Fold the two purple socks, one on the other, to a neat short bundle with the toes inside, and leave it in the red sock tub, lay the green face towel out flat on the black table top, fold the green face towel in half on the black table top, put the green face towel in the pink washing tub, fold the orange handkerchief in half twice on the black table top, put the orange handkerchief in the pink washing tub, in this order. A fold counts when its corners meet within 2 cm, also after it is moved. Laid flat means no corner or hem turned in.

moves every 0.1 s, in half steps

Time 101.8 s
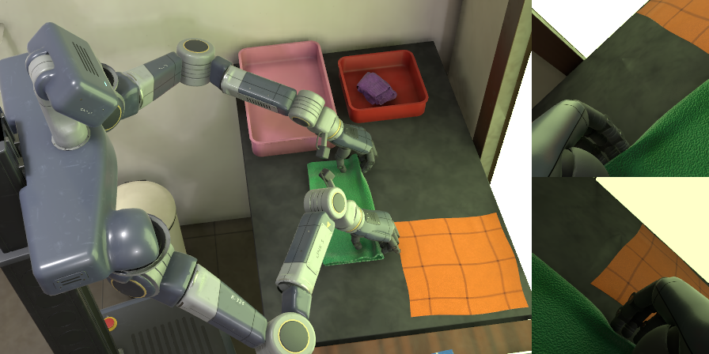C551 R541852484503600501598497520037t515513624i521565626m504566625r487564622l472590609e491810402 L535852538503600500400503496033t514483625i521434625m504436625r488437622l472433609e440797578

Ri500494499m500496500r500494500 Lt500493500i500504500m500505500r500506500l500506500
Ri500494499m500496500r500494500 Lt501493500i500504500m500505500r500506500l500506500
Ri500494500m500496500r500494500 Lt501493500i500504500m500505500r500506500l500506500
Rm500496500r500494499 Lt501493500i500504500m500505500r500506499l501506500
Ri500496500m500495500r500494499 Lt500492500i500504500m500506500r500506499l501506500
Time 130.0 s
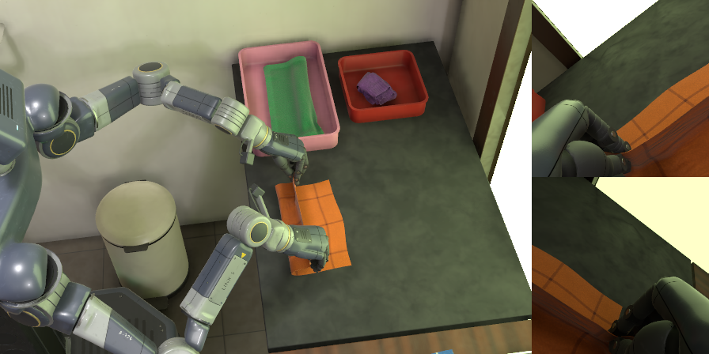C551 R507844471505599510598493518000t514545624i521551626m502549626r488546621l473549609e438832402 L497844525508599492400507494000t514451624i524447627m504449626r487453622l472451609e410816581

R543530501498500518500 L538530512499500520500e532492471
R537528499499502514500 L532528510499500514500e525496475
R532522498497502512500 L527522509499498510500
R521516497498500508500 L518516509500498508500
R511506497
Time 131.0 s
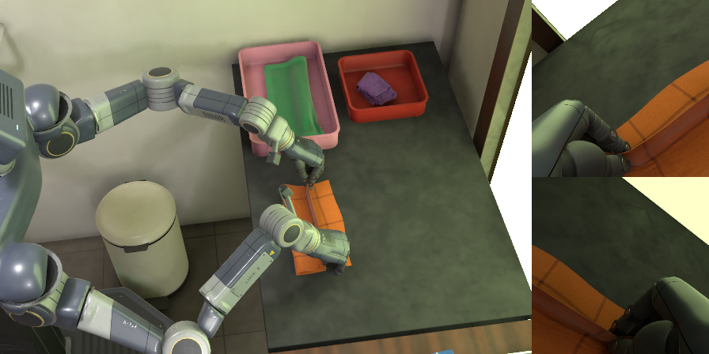C551 R514849472494599509598505518000t514545624i521552626m502549626r488546621l473549609e442827409 L504849526496599490400495494000t514451624i524447627m504449626r487453622l472451609e417815575

R492464492 L491464504
R494464492 L493466504
R507492496 L507494506
R519524497 L522524510
R521536497e502500507 L524534510
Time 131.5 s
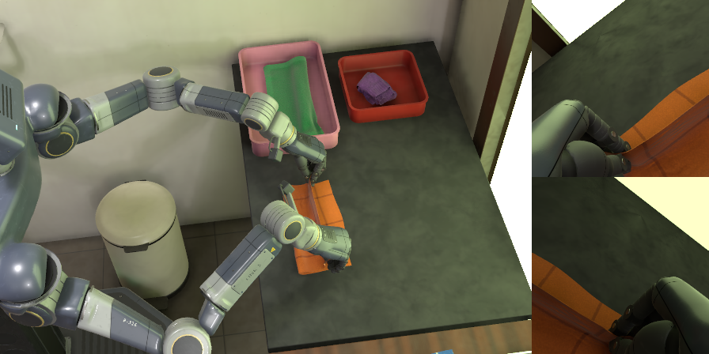C551 R515848472493599509598505518000t514545624i521552626m502549626r488546621l473549609e443826409 L506848526496599490400495494000t514451624i524447627m504449626r487453622l472451609e418813574

R517526496 L516526508
R508510494 L507512506
R501502494
L499500506
hold
Rt505529485r500501500 Lt505469484i495522490
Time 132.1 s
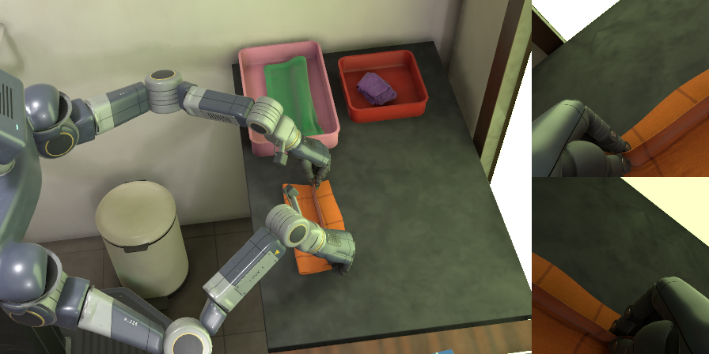C551 R517851472494599509598505518000t514545624i521552626m502549626r488546621l473549609e443826410 L508851526496599490400495494000t514451624i524447627m504449626r487453622l472451609e419815573

R501498494t504515492i499494497m502498497r500504500l498507501 L500498506t503484493i497510496m500499499r499492501l498493501
R503496495t502487501i500512500m501516500r498521502l497522502 L500496506t502512501i498489501m500482501r499477502l497481502
R505494495t502474501i500527499m502530499r497531501l499530501 L502496507t501533501i498479499m500475500r500470501l500468500
R505492495t501465502i499524499m501529500r500532500 L505492505t502538501i498473498m500473500r500473500l502474499
R508482500t500473500i499518499m502518499r501518499 L508480500t501529500i498480498m500484499r502486498l503483498
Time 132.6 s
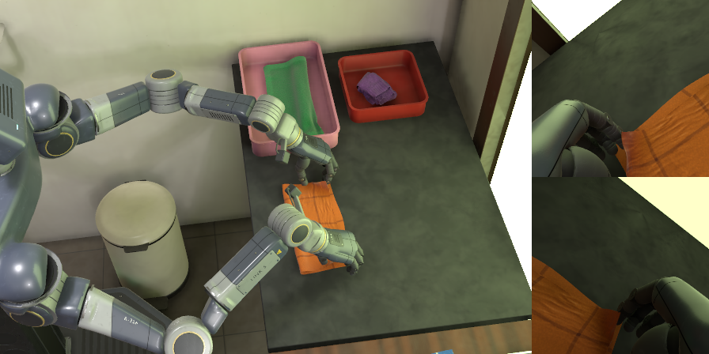C551 R519850472494599508598505518043t515519625i521577626m503578626r486579622l471578611e443825410 L509850527496599490400495493043t515481625i522424626m504422626r486422623l471420610e419814572

R512470503t499487500i499508500m501507500l502508498 L511470499t500513499i499490499r501493498l502493499e510478492
R513460507505502495500 L515462498495498495500e510478494
R512458509511506488500i500502500m500501500 L518458494491496487500
R503472513519508482500 L512472486487492478500
R492490515524510479500 L505490481484490473500
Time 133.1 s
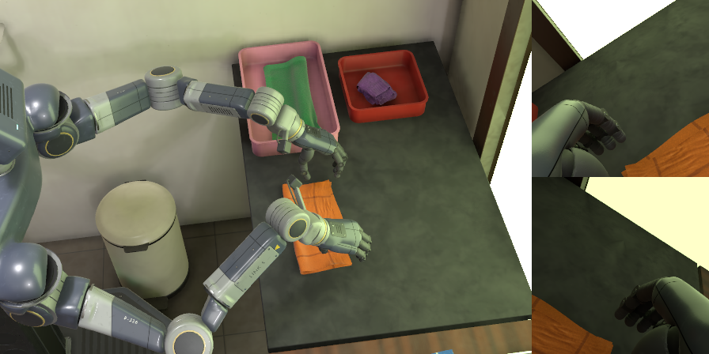C551 R522841475504598518599494514055t515511625i521582625m504582625r487582622l473585609e444823410 L514841525508598483401506489055t515488624i521418625m504418626r488418622l472416610e420812572

R488498515524510479500 L501500482482490473500
R490500514521508483500 L502500484483492477500
R493500511516506485500 L501500488488494483500
R494500507511506490500 L499498489493496488500
R495500503505502495500 L497498495496498493500
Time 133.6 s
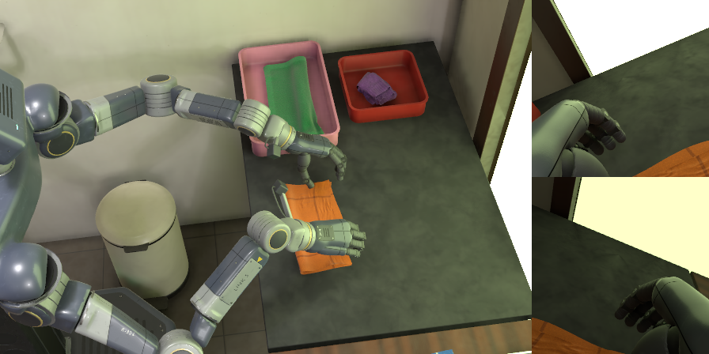C551 R520841479518593532598479505056t515511625i521582625m504582625r487582622l473585609e438834407 L515841521525593473404521482055t515488624i521418625m504418626r488418622l473416610e415821575

hold
R498498500
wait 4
R498496500
L497498497
hold
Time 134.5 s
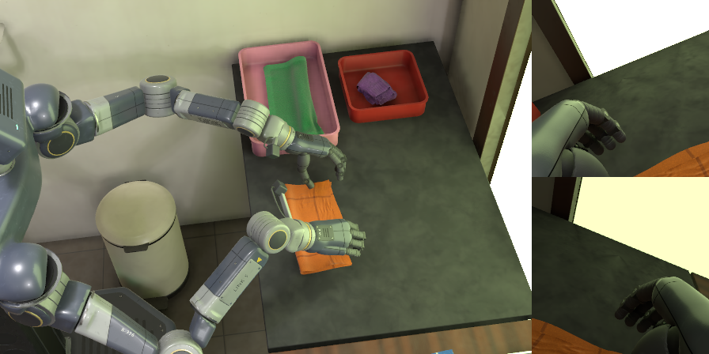C551 R520841479518593533598479505056t515511625i521582625m504582625r487582622l473585609e438834407 L515841521526593473404521482055t515488624i521418625m504418626r488418622l473416610e414821575

hold
hold
R498516501 L498516501
R500532502 L495532503e494514500
R499542504 L495540505e491516502
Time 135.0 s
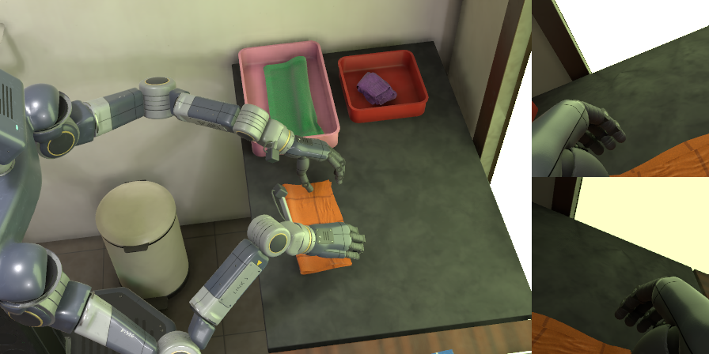C551 R520845479518593533598479505056t515511625i521582625m504582625r487582622l473585609e437836407 L515845521526593473404521482055t515488624i521418625m504418626r488418622l473416610e413823576

R499540504 L495540503
R500534502 L495532503
R500524502 L495522503
R502510500 L490512499
R505508503500498500500 L483508496
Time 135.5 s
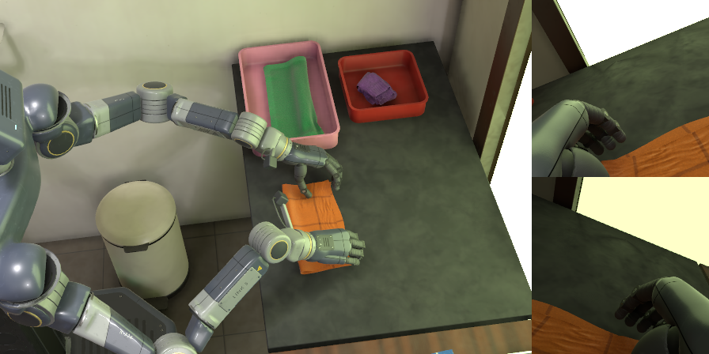C551 R521851479518593533598479506056t515511625i521582625m504582625r487582622l473585609e435839407 L513852522526592472404522482052t516486624i521418625m504418626r488418622l473416610e411827576

R513508507500496500500t500501500e508490502 L473506491
R518508511500494500500 L462506488t498504500
R523508514499494498500 L451506483t498505500e481512512
R524508520499492498500 L444504478t497506501
R522508528500490498500 L442504469t497507501
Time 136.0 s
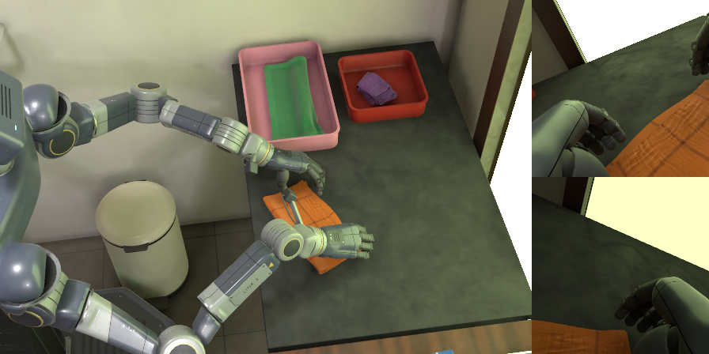C551 R526851484516593534597479512056t516511625i521582625m504582625r487582622l473585609e438835410 L501852518526592472404522481052t516485624i521418625m504418626r488418622l473416610e406830579

R520508534500490500500t499502500 L444506461t497507501
R514508541500492500500 L447506456t498508500
R509508546500492498500 L450508452e502510490
R502508550500490498500t500501500 L458508446t499508500
R495508552500490498500 L464508446t499508500
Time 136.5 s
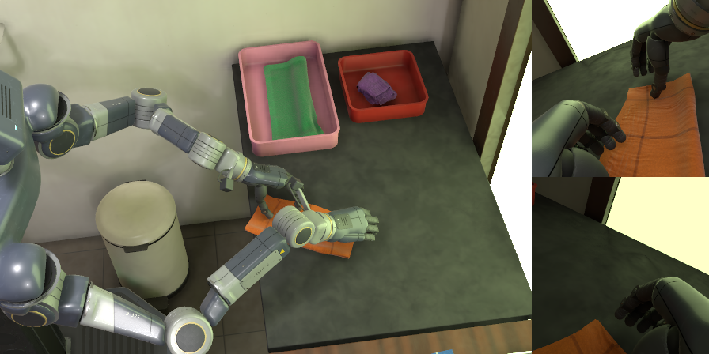C551 R529851495512593535596479521053t514514624i521582625m504582625r487582622l473585609e442831418 L489851506526592472404522481053t514487625i521418625m504418626r488418622l473416610e405834577

R490508549500492498500 L472508448t499508500
R488506540500494498500t501498500 L480508456
R488506530500494500500t501497500 L486508466t499508500
R490506522t502496500 L490508475
R495506511t502495500 L494508484t500508500
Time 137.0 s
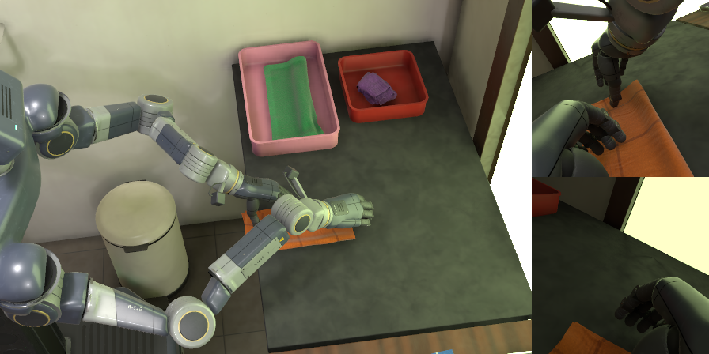C551 R527852504511593535594479526052t515514624i521582625m504582625r487582622l473585609e443829424 L485851498526593472404521481055t514488625i521418625m504418626r488418622l473416610e409835572

Lt501508499
R498506501t501495501
hold
Rt500495501
R497500495 L497500497t500506501
R500488485 L497490497t500505501e508486502
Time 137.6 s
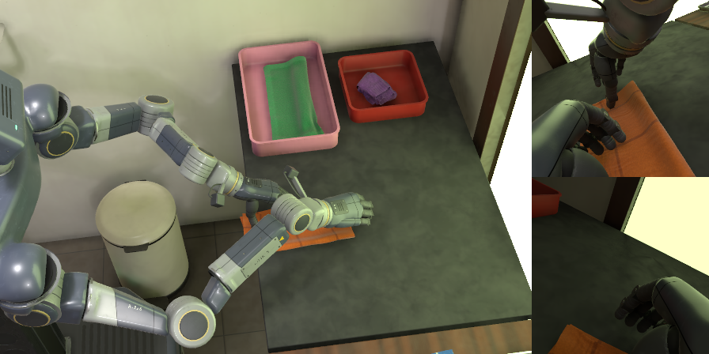C551 R527851503511593536594479526055t516512625i521582625m504582625r487582622l473585609e443829424 L485852497526593472404521482058t515491624i521418625m504418626r488418622l473416610e409835572

R495474472500500498500t499496500 L494478499500500498500e507484504
R483460461501500494500t499500500e498500458 L489468501501502494500t500498500
R458468454501498490500t499502500 L476476506504506491500t500495500
R427484455500498485500t500503500 L462492513508508485500t500494500
R406496458498498483500 L452506517509512482500
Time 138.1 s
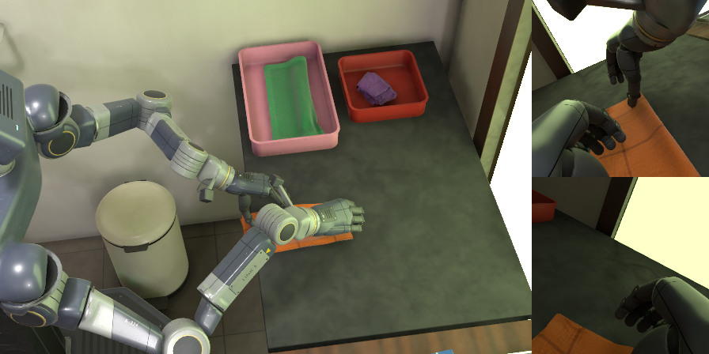C551 R518845493517592536593473526057t515510625i521582625m504582625r487582622l473585609e439835411 L481847499531592474405528486057t515491624i521418625m504418626r488417622l473416610e407834575

R397498458499498481500 L449508520509514480500
R395500457499498481500e433562446 L448508520510514478500e430524534
R395500457497498481500e427560453 L448510518509512480500e426520533
R395500457497498481500e417562462 L448510518507512479500e420518529
R396502455499498481500e404564472 L449510520509514480500e413516527
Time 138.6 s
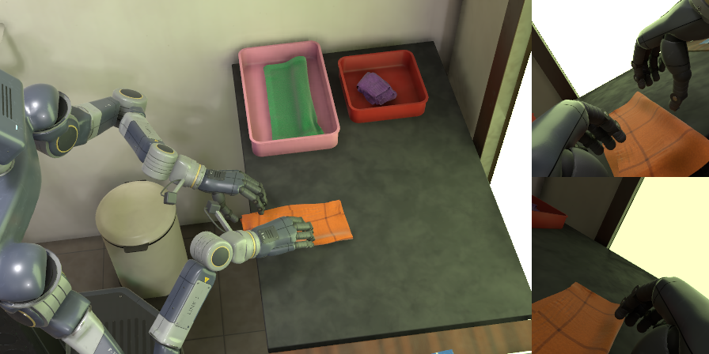C551 R491845482534588534585456528056t515511625i521582625m504582625r487582622l473585609e419853397 L468849504546586477412547500055t515489624i521418625m504418626r488417622l473416610e387841584

R403512467499498479500e386568488 L456514518510512478500e409522518
R413524484499500473500e360574514 L467518510507508473500e407530501
R431528497501500471500e351566536 L476518504504504474500
R453522507502500476500e376544541 L485514500503502478500
R470518511501500482500e416520524 L494514499502502482500
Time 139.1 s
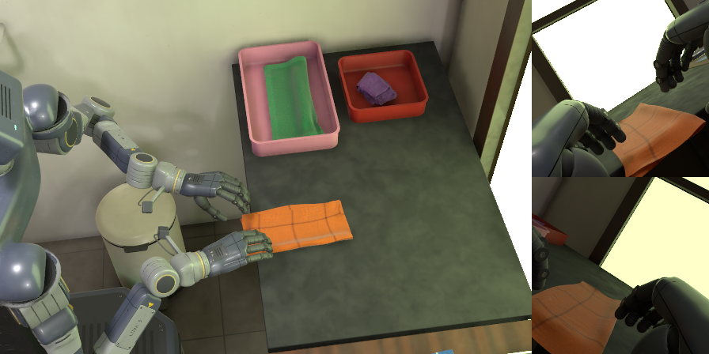C551 R472849478554577535573437527056t515511625i521582625m504582625r487582622l473585609e384870402 L460852507563575479425566509055t515489624i521418625m504418626r488417622l473416610e364849584

R479518511502500482500e446502495 L498514500503500486500
R477522511502500482500e462492470 L496512499502500484500
R470528513503500480500e470486457 L497514497503500480500
R467530516504498476500e468486463 L497516497503500478500e450528463
R482526516502498478500e475494485 L509516498502500482500e473520475
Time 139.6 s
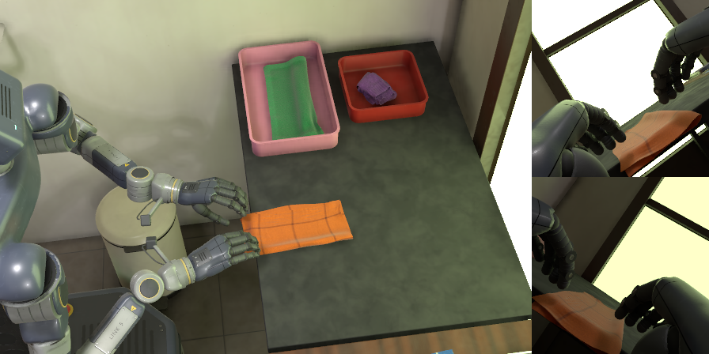C551 R466854481566566536561425525056t515511625i521582625m504582625r487582622l473585609e372868396 L460856506573565480436576511055t515489624i521418625m504418626r488417622l473416610e351856576

R502520515501498482500e488502505 L522512502502500484500e500512485
R522514512501498488500e500506516 L532508504501500488500e517508492
R533508506502500492500e509508521 L536506505502500492500e519512488
R532502504501500494500e514508520 L532504504501500494500e515516483
R526502502501500494500e511506515 L526502502501500494500
